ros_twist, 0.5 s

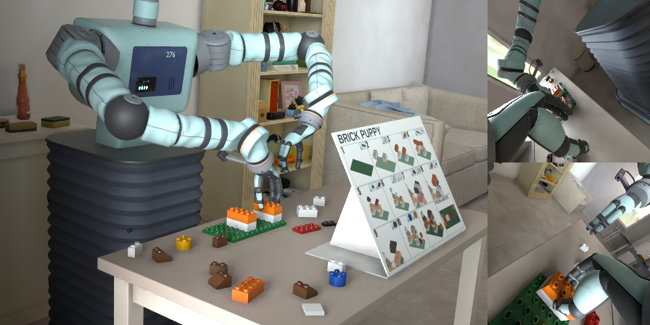R 446 57 43, 1 0 -100, -3 100 0, 26, tips 11 18 104, 14 56 105, 3 56 104. L 407 205 108, 0 0 -100, 3 100 0, 46, tips 13 -10 105, 18 -69 106, 4 -69 106. Base. Camera 1331 -1106 467, -62 75 -22, 76 65 5

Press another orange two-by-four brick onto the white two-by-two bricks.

right_twist: {linear: {x: -0.003, y: -0.013, z: 0.049}, angular: {x: 0.00, y: -0.01, z: 0.00}}
right_gripper: {position: 0.036}
right_thumb: {thumb_x: -0.002, thumb_y: -0.035, thumb_z: 0.005}
right_index: {index_x: -0.002, index_y: 0.027, index_z: 0.003}
right_middle: {middle_x: -0.001, middle_y: 0.022, middle_z: 0.003}
left_twist: {linear: {x: 0.128, y: 0.063, z: 0.062}, angular: {x: -0.01, y: 0.00, z: 0.97}}
left_gripper: {position: 0.073}
left_thumb: {thumb_x: 0.000, thumb_y: 0.015, thumb_z: 0.000}
left_index: {index_x: 0.000, index_y: -0.014, index_z: 0.000}
left_middle: {middle_x: 0.000, middle_y: -0.013, middle_z: 0.000}
cmd_vel: {linear: {x: 0.000, y: 0.000}, angular: {z: 0.000}}
